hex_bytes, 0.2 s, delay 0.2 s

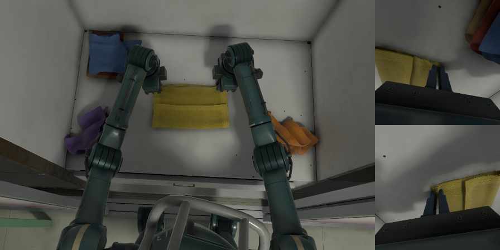R 120 1120 450, -16 99 -4, 5 -3 -100, 7. L -83 1120 445, 16 99 -1, -4 2 100, 6. Base. Camera 1916, 1 96 27, 100 -1 0

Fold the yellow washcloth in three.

7E98507868837E17F4F1A7E27BA77C7837F5815F16800800800
